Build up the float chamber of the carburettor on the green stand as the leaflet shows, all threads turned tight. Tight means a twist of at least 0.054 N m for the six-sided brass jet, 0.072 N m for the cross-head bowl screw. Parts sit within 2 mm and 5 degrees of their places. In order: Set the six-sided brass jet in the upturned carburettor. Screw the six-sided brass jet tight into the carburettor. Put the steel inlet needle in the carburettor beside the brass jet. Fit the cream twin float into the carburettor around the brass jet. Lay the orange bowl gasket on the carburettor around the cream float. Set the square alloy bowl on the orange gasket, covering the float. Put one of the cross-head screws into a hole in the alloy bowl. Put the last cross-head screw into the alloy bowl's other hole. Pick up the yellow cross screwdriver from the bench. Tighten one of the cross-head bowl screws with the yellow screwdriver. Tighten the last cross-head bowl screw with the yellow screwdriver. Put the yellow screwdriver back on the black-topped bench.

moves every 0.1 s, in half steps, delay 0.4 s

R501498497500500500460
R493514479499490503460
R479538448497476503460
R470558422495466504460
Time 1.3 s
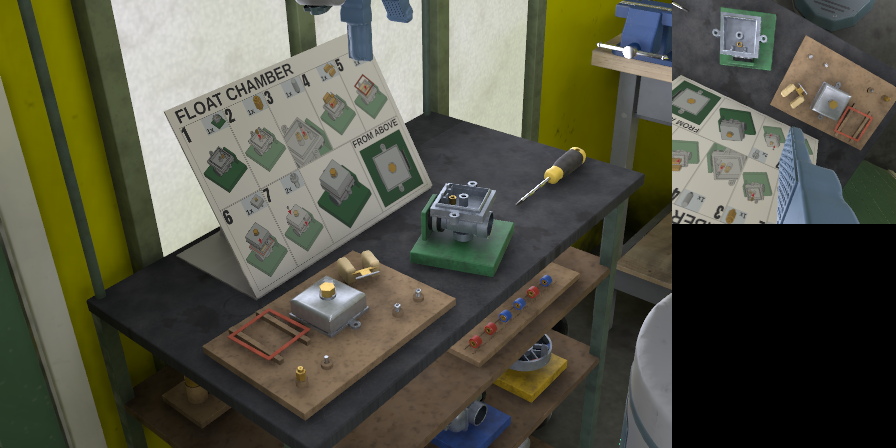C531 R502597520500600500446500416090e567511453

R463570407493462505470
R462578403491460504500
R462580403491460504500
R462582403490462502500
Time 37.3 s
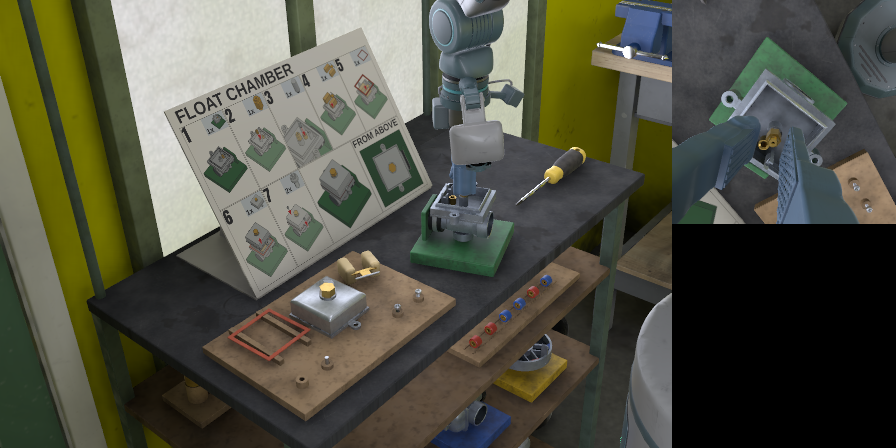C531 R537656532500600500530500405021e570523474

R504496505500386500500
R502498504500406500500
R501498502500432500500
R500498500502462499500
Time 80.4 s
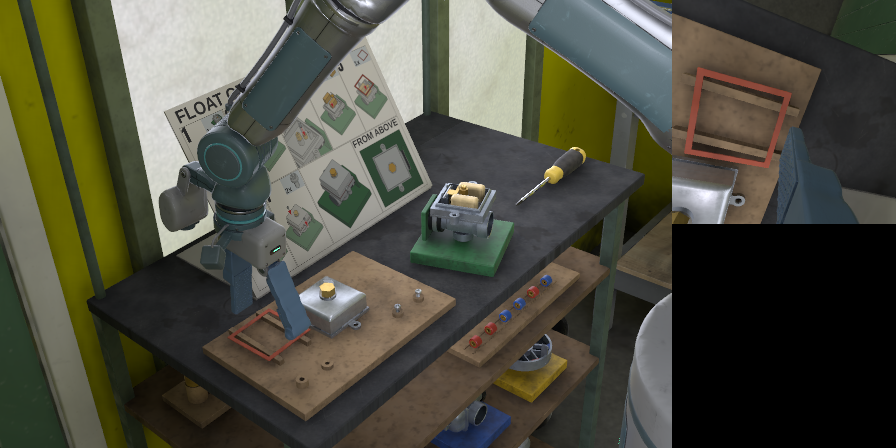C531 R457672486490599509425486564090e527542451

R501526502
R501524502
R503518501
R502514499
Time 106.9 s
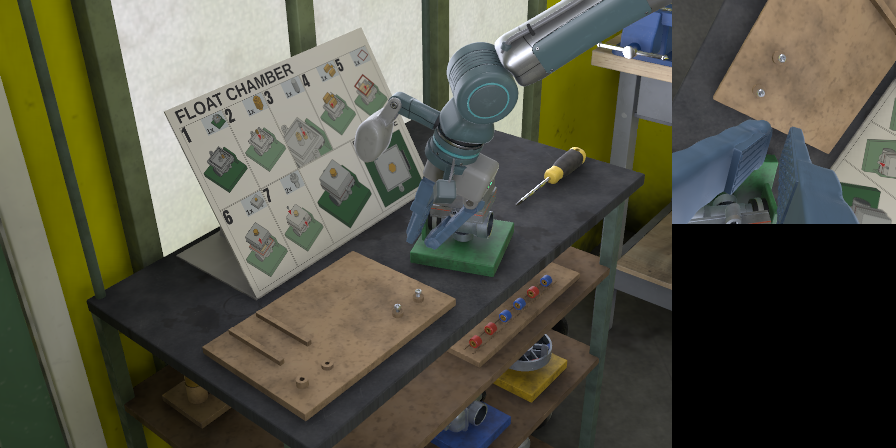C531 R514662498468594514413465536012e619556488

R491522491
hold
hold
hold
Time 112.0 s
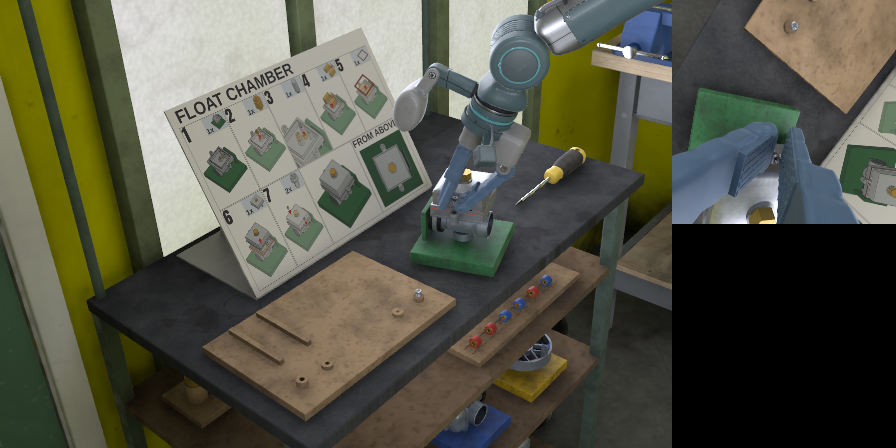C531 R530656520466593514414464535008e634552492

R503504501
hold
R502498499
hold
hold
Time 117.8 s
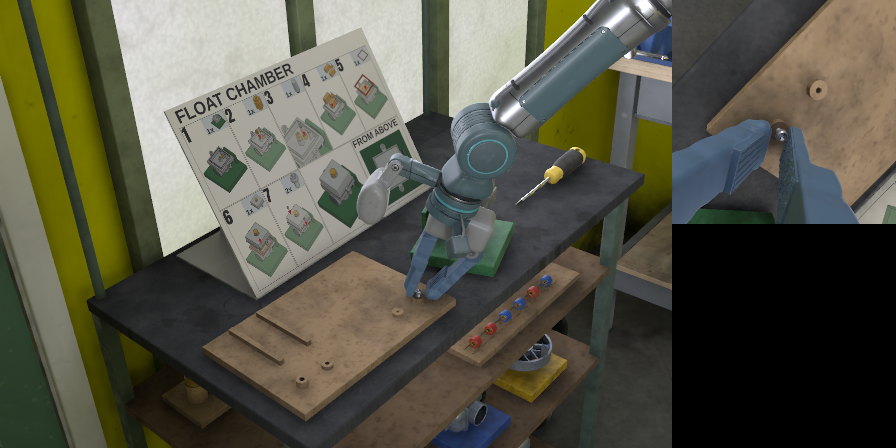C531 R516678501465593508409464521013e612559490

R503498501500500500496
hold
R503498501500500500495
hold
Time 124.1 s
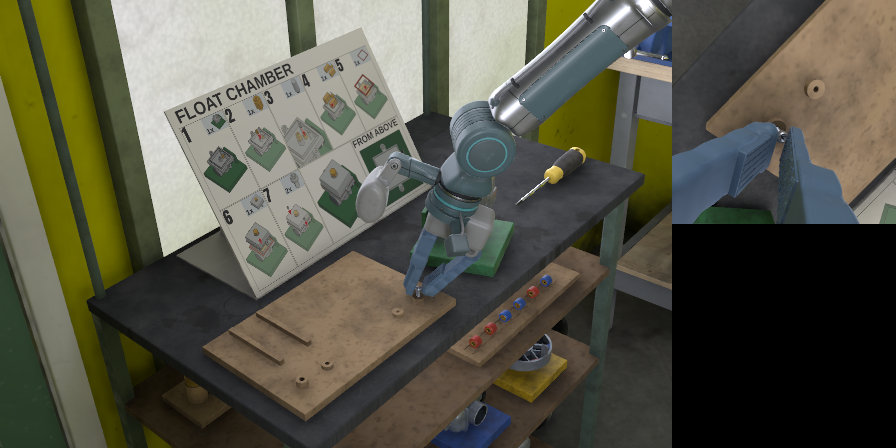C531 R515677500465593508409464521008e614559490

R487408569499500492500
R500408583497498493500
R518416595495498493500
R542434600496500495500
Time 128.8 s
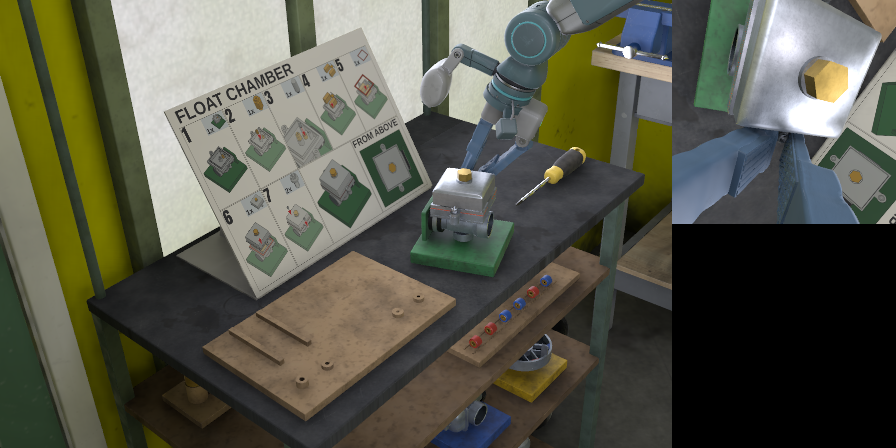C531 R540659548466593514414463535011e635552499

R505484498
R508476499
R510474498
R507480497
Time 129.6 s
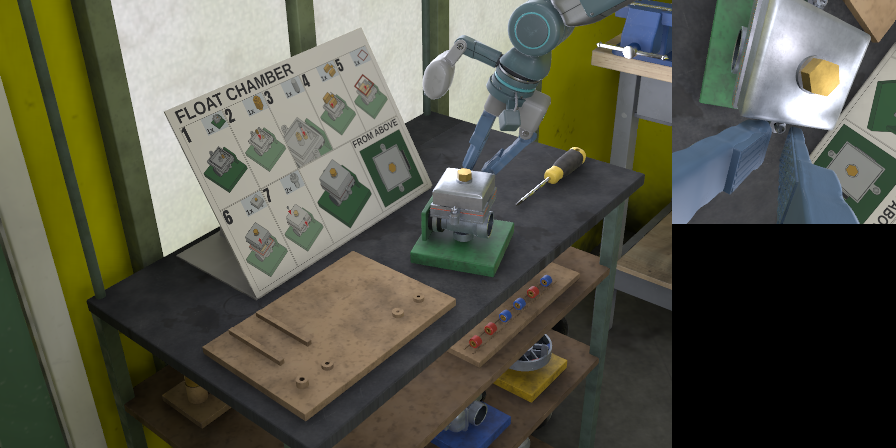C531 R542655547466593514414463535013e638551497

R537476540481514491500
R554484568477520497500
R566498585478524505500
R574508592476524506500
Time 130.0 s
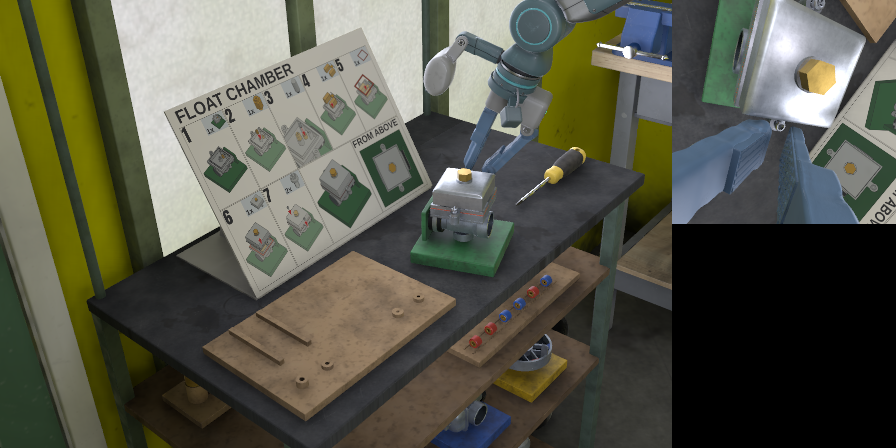C531 R543654548467594512414465537016e638551498

R574514592472522506500
R571522591466520506500
R572524588461518511500
R570526585455514518500
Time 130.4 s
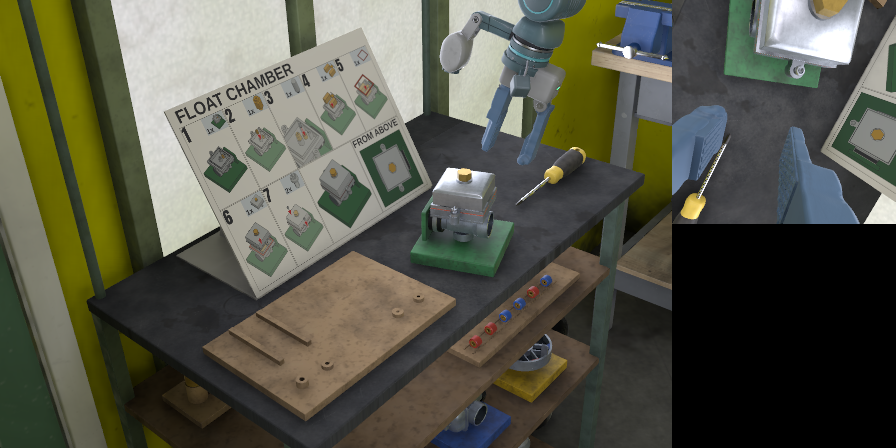C531 R554652562468595502420472553047e639552504

R567528582451508524500
R558528571448502530500
R546524554445496533500
R533518536444486536500
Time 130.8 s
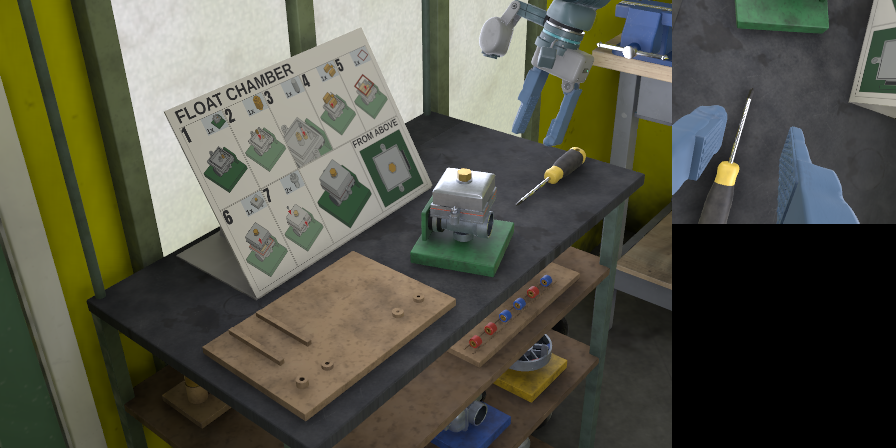C531 R571658584458588478432485571047e637558524

R522516521448482536500
R515520509458486534500
R509522500471492528500
R505514496484496518500
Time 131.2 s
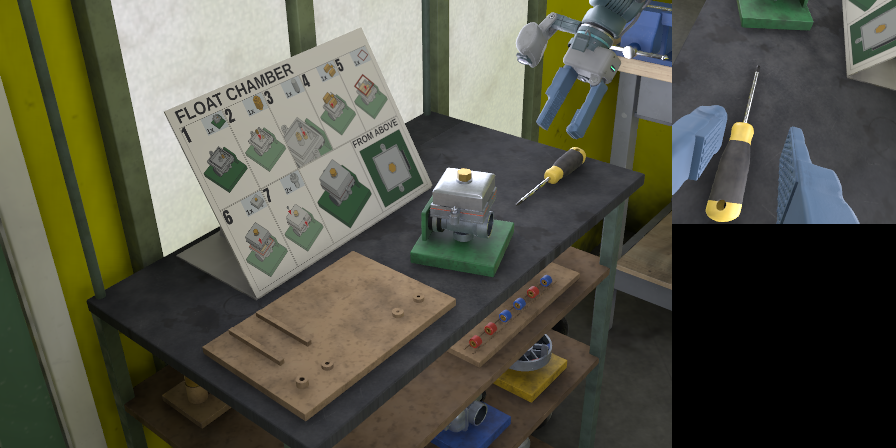C531 R581663597443566450432497574047e640575553

R500504496
hold
hold
hold
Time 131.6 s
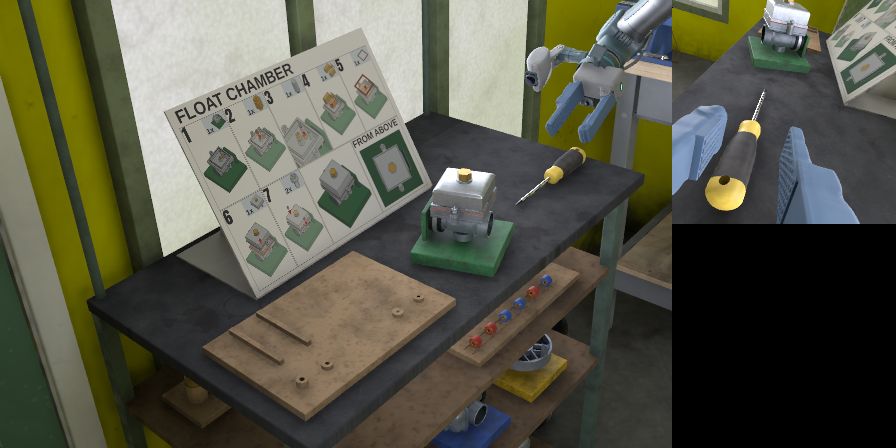C531 R584667599437536431426500567047e641591568

hold
R498498496
hold
hold
R500496496
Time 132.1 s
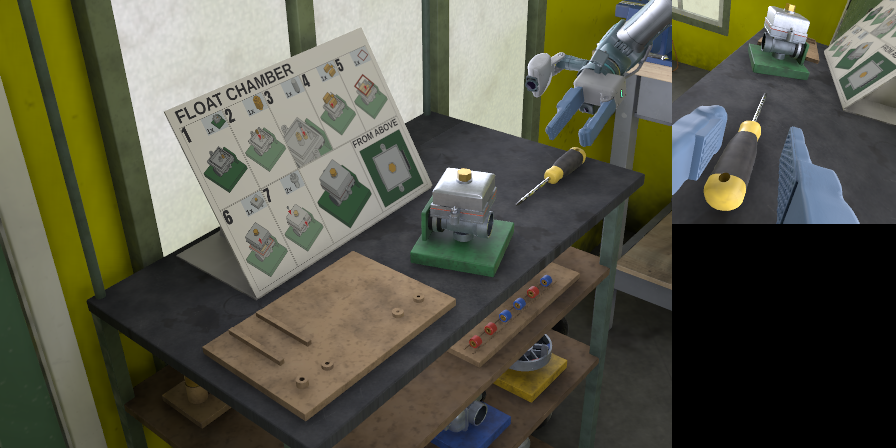C531 R584668599437534430426500567047e640591568

hold
hold
R503514483
R506532469
R501538467
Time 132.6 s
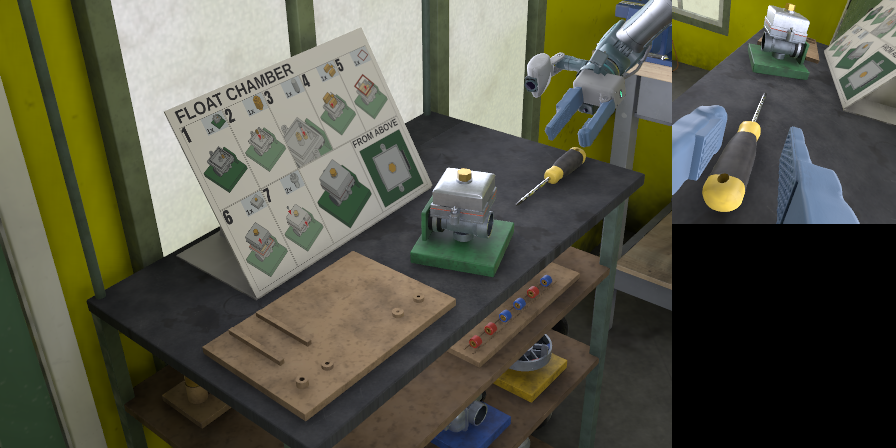C531 R583668599437534430426500567047e640591568

R494534476
R495528483
R499518487
R502508490
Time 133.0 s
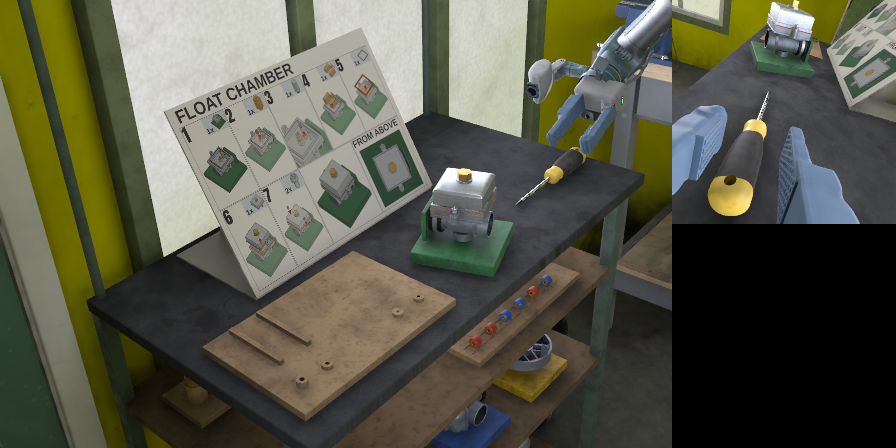C531 R584672595437534430426500567047e640591568

R504502494
hold
R503496497
R501496497500500500460
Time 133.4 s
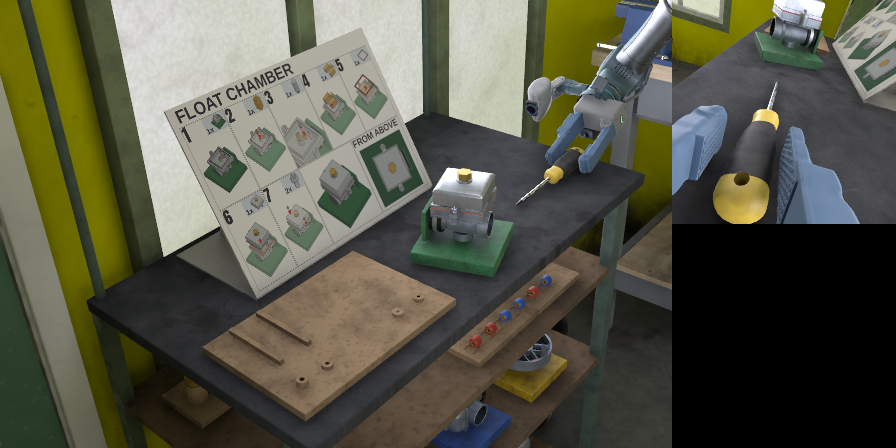C531 R583678592437534430426500567047e639592569

R501496497500502500460
R501498497500500500460
hold
R499498498500500500467
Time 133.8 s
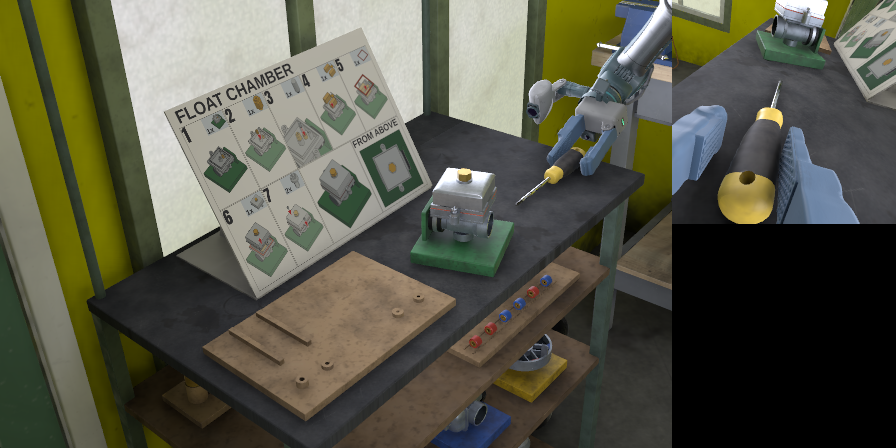C531 R584678592437534430426500567047e639592568

R499498498
R499496498
R501490497
R501480497
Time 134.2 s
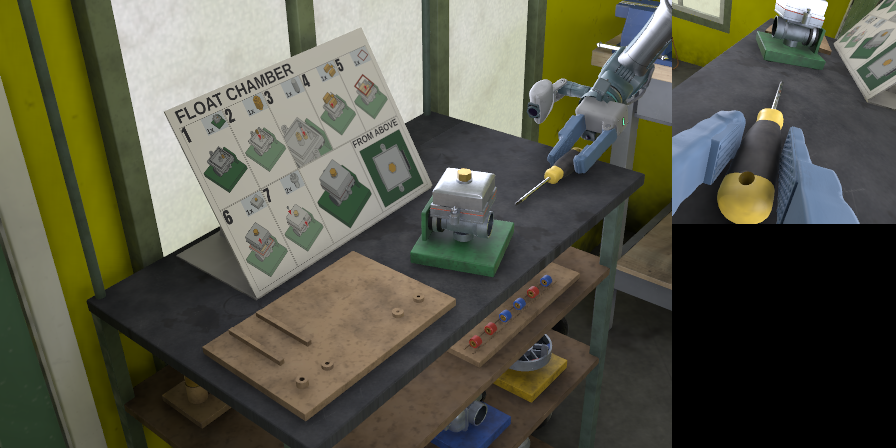C531 R584678592437534430426500567033e640592568

R501466497
R500458496
R500470496
hold
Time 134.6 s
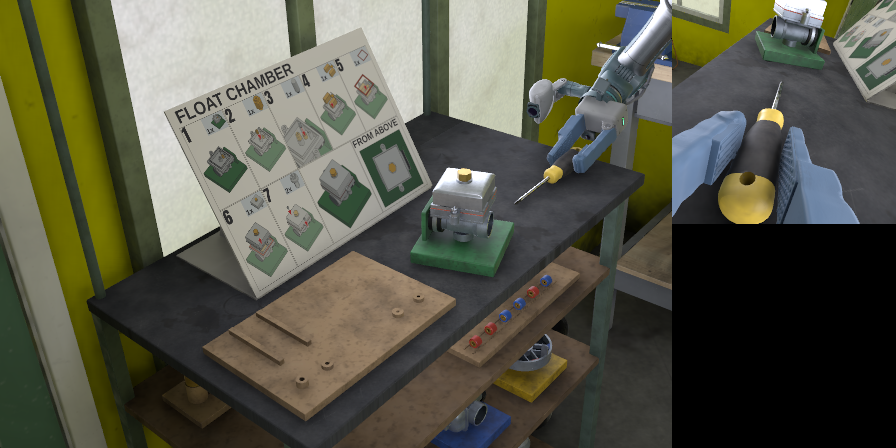C531 R584677592437534431426500568033e640591568

hold
hold
R497472484525482517500
R494448467548462534500
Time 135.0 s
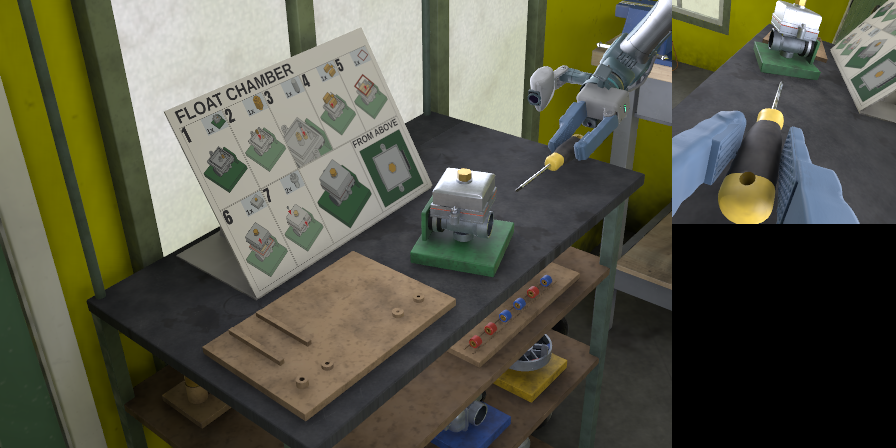C531 R584671592437534431426500568032e640588566

R493438449558452542500
R491444440553452545500
R490446432549450546500
R488450429545448548500
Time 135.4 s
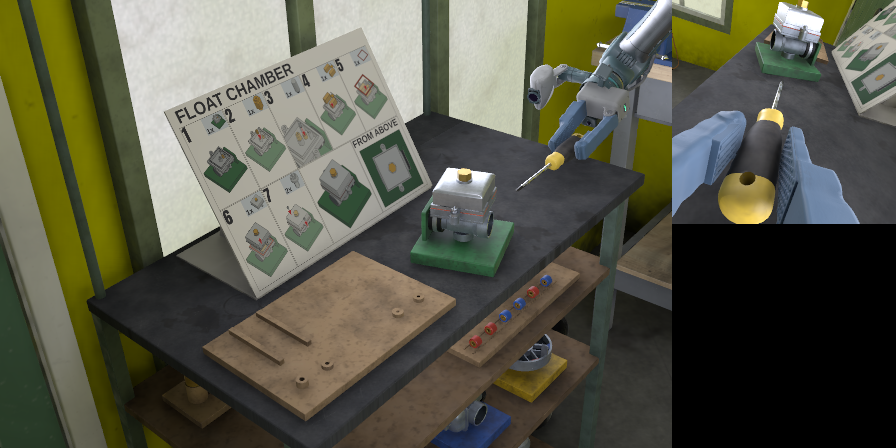C531 R583668590440537429421486560032e639583561

R488454424543446549500
R488458424542444549500
R487462427539442548500
R487464427537442549500
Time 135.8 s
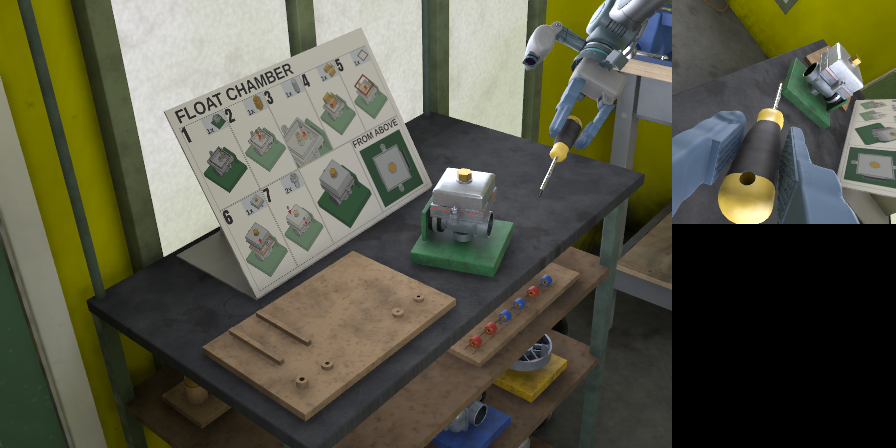C531 R581655575453549426421439509032e636572548

R486466430534440548500
R486466430534438546500
R485470432532438547500
R484472435529436546500
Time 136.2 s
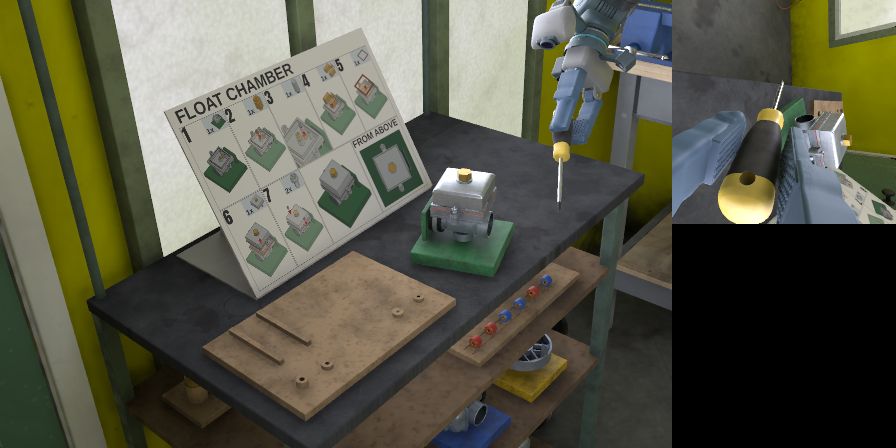C531 R578649562465556425448421466032e635563534

R481472438527434547500
R480472441527434545500
R479472444524432544500
R479472448523430542500
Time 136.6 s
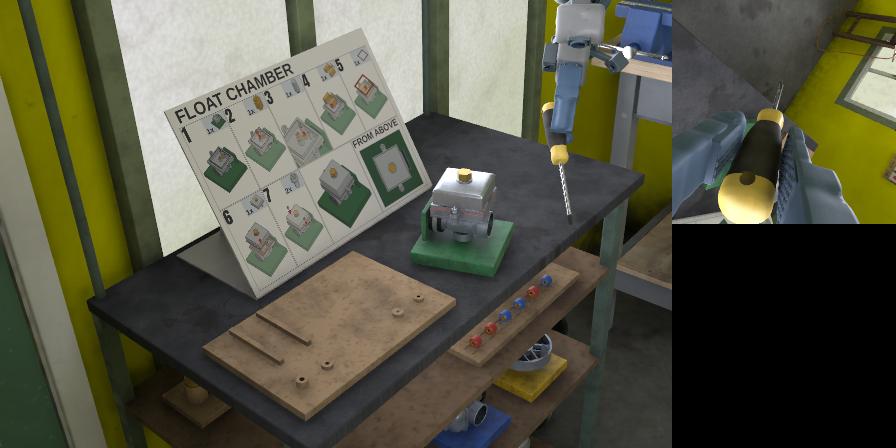C531 R575642547477564427500425434032e634558521

R475474454520430539500
R472474458519428538500
R471472460517426538500
R469470464516426537500
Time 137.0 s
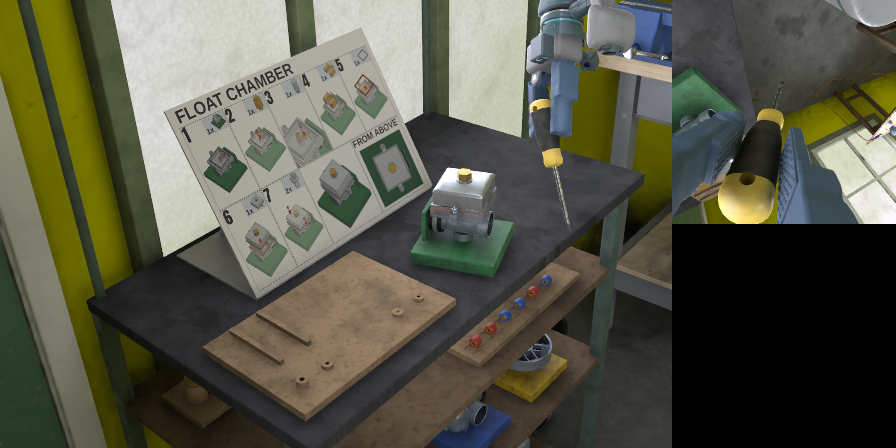C531 R570637535491573432556448436032e634555512

R465470470515426535500
R461470476514424531500
R459468481513422529500
R454466485512422527500
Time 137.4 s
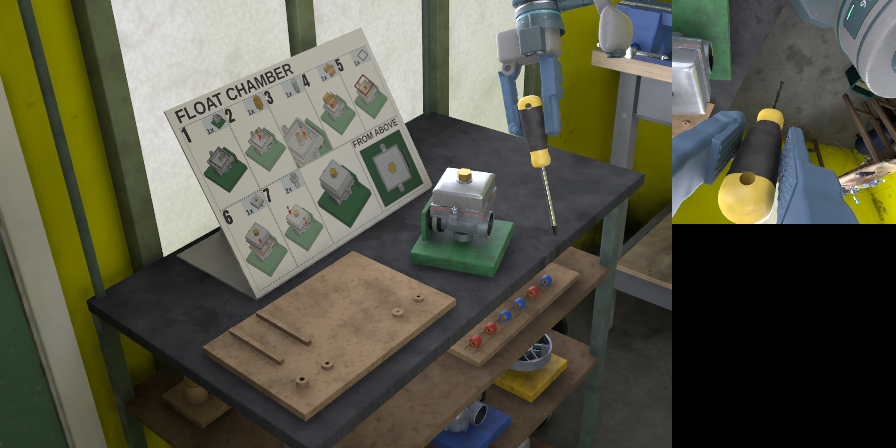C531 R564632526504581442593476472032e633554506

R448464492511420524500
R444462501511420519500
R437458510512422517500
R433458517510428513500
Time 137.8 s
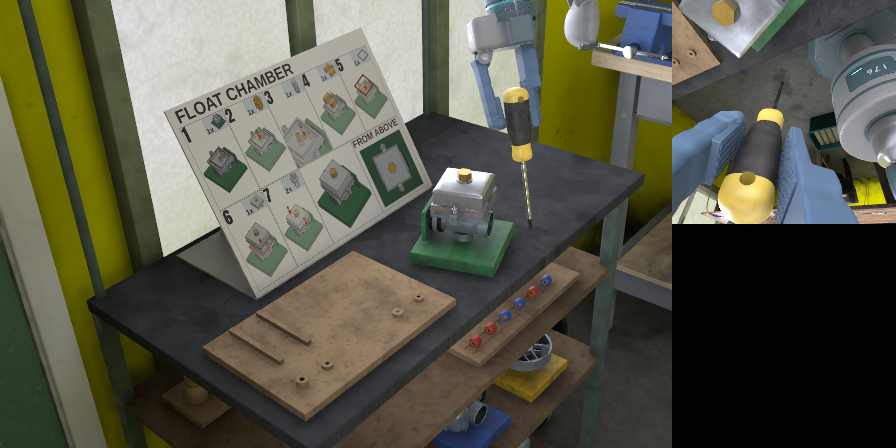C531 R555625522514589456596498527032e627555503

R437470521510452507500
R448486521508480503500
R472504515
R493516505501500502500
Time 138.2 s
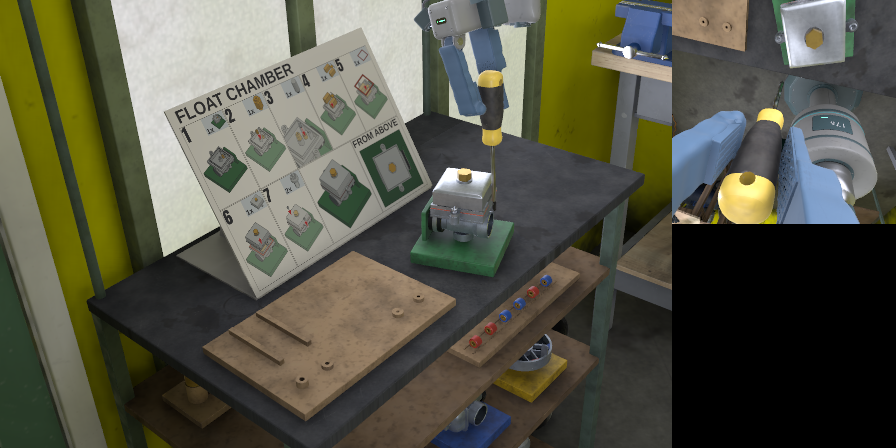C531 R542617523522594475565505576032e614560504

R503518501
R504514500
R503508501
R503504501
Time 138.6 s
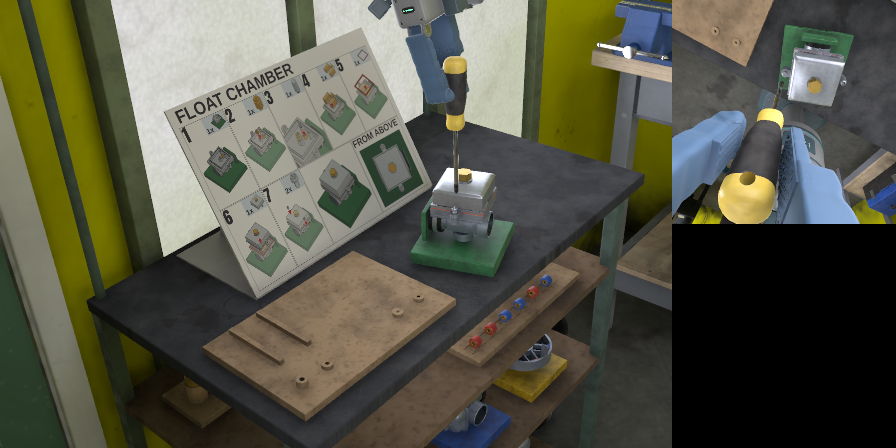C531 R533616526524596483552502585032e606564505

hold
hold
R502498499
hold
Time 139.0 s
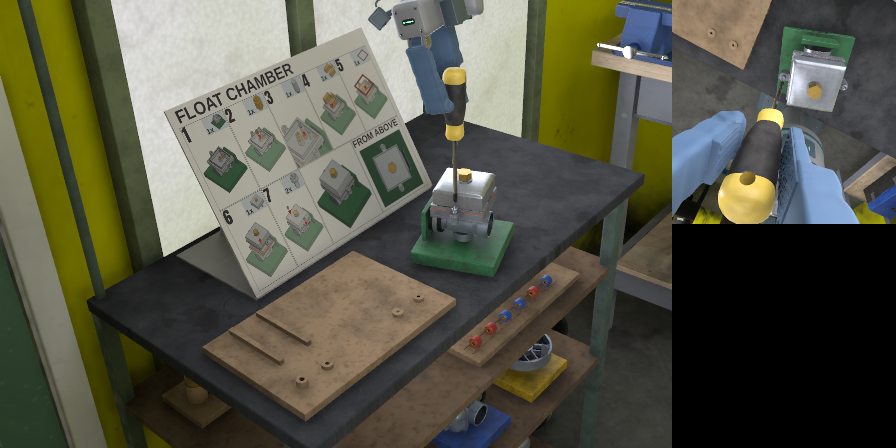C531 R533619526524596483552502585032e607564505

hold
hold
R505496502
R507496501
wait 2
R503498501
hold
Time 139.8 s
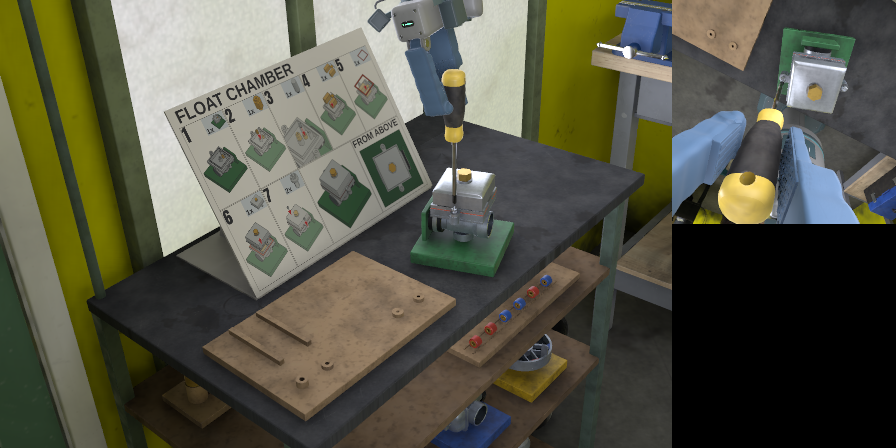C531 R533619526524596483552502585032e607564505

hold
R502502499
R501504497
R501506497
R502506499
R503506501
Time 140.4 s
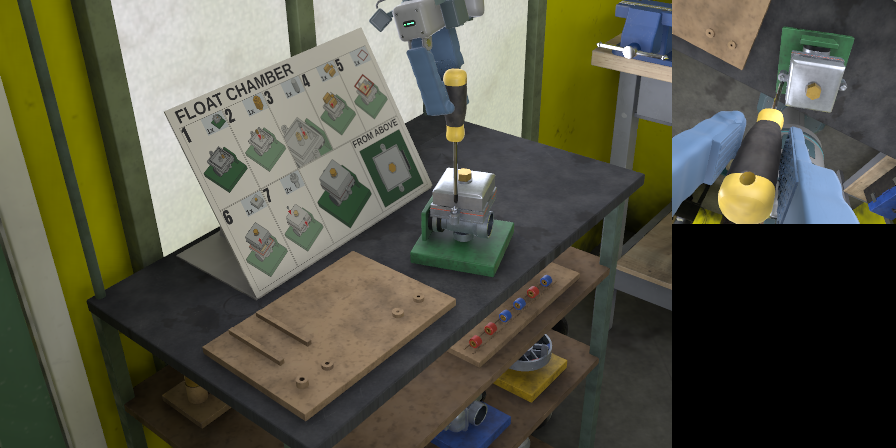C531 R533620526523596483552502585032e607564505

R503504501
hold
hold
R504500498504500505500
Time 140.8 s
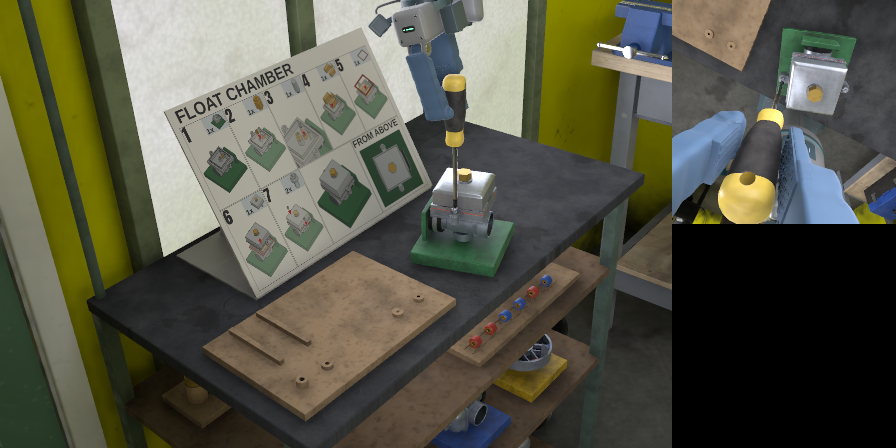C531 R533622526523596483552502585032e607564505

R504500498509500509500
R504500498510500513500
R504500498511500515500
R502500499511500515500
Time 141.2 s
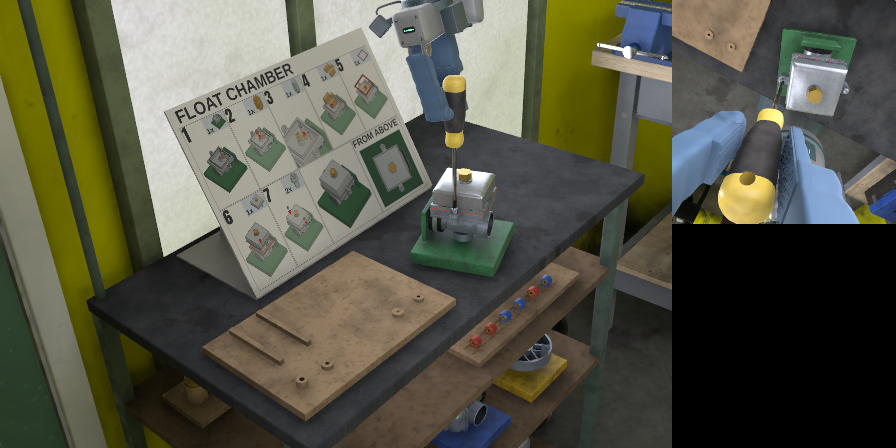C531 R533622526522596484552502585033e608563505

R501500497511500515500
R501500497511500515500
R503500497509500516500
R503500497509500516500
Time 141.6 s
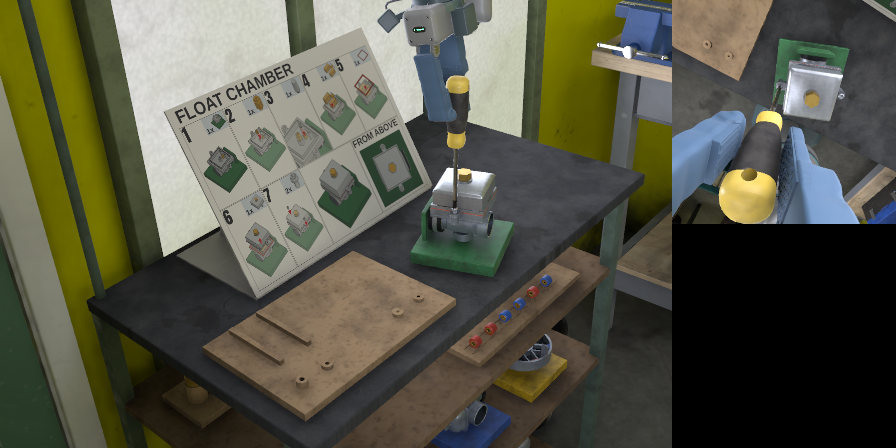C531 R534621526514599490552501586033e614559502

R501500497509500516500
hold
hold
hold
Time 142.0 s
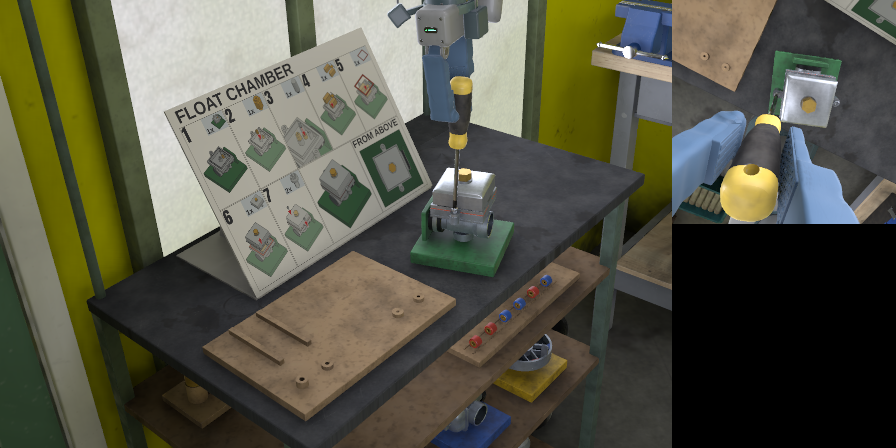C531 R534621525505600497552500586032e621556498

R505502498502522504500
R514502492502550504500
R514502487502578504500
R511502484500600500500
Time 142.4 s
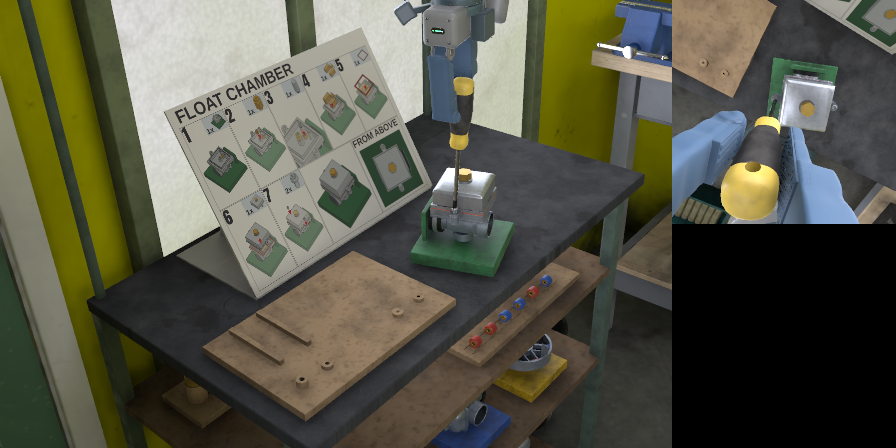C531 R534621525502600499552500586032e623555498

R506502484499610498500
R503500483499612498500
R499500483500612500500
R497500484498612501500
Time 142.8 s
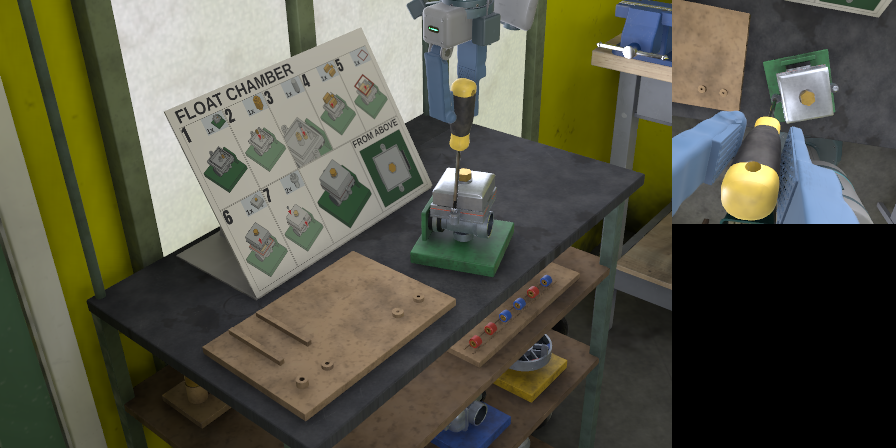C531 R536621523499600500588500548032e627554496

R494500487498612501500
R491500489498612501500
R487500490498612501500
R486500493500612500500
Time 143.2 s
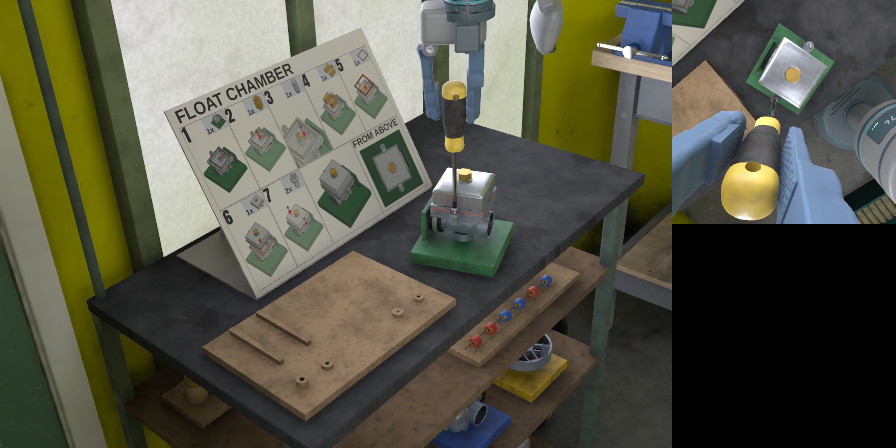C531 R536621520500600501595500468032e627554495

R486500498499610503500
R487500501499610503500
R486500504499612503500
R487500506501612502500
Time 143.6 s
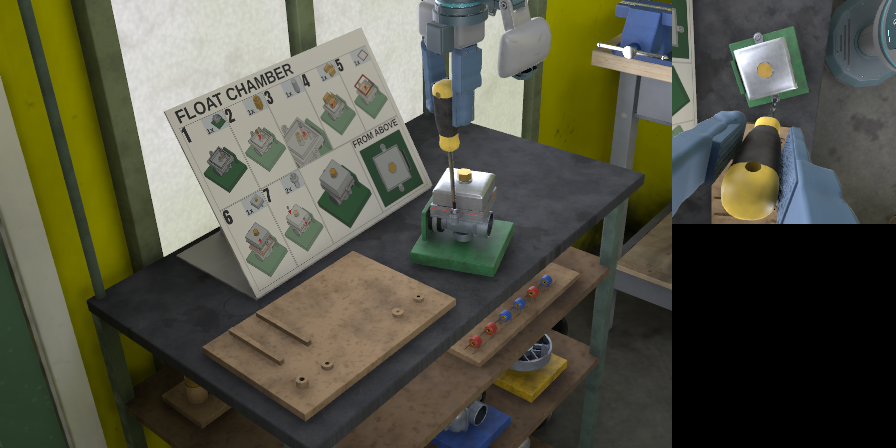C531 R533621518501600501541500409032e624555495

R489500509501612502500
R492500512501612502500
R496500515501612502500
R498500516501612502500
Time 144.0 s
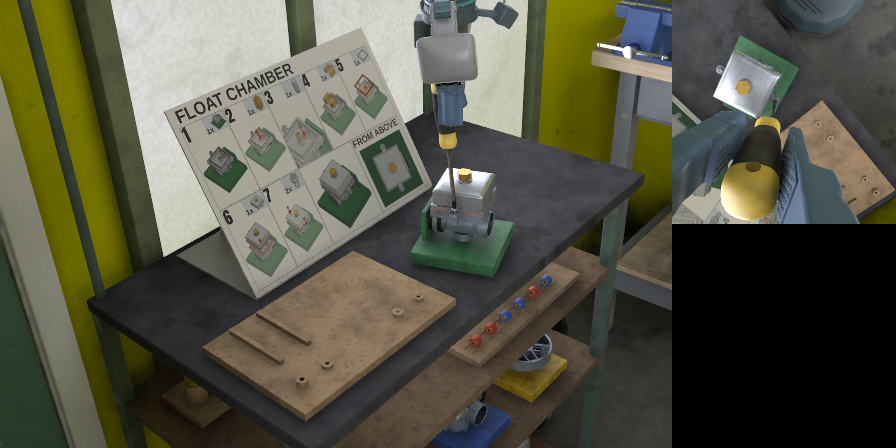C531 R530621518501600500462500408032e621556496

R501500517501612502500
R505500515503612501500
R506500515503612501500
R511500515503612501500
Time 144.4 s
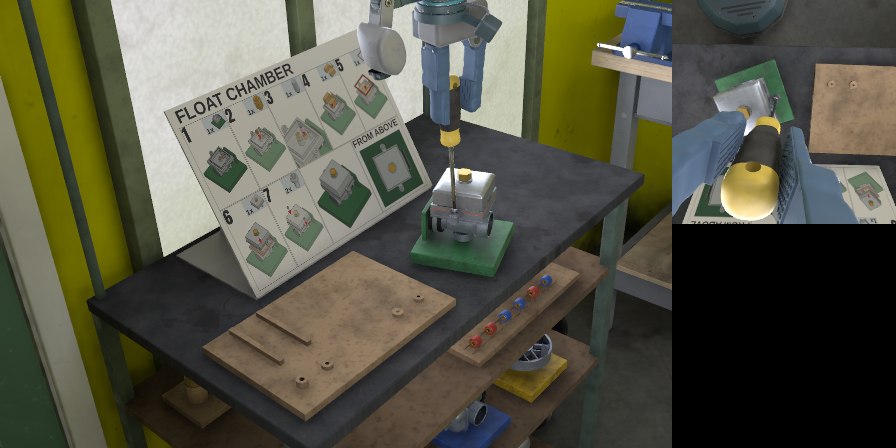C531 R528621521501600499406500465032e619557497

R513502514502612499500
R516502511502612499500
R518502505502612499500
R519502503502608499500
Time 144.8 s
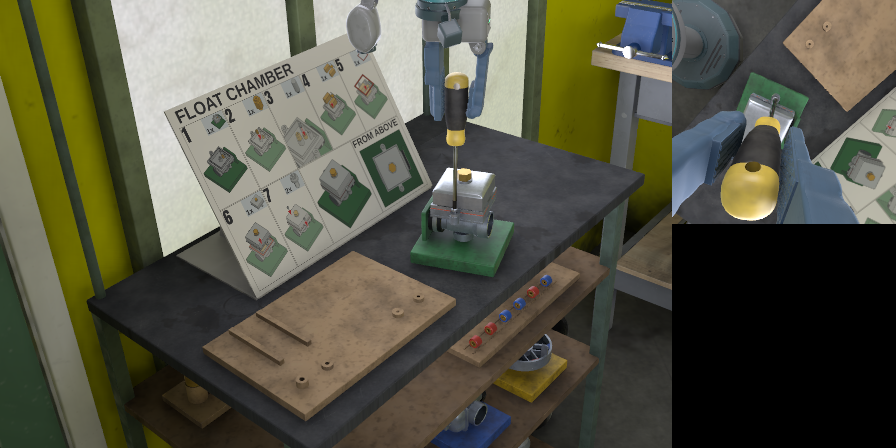C531 R529621524500600499411500545032e620557498

R516502502502588499500
R511502500501564497500
R506502499501536497500
hold
